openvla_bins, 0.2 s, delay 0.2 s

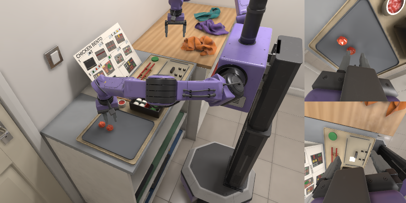R 140 -408 1335, 4 72 69, 100 2 -7, 94. L -199 85 1053, 4 72 69, 96 -21 16, 31. Base. Camera 850, -4 -72 -69

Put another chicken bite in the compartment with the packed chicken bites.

128 128 128 128 128 128 255 128 128 129 128 127 128 84 128 128 128
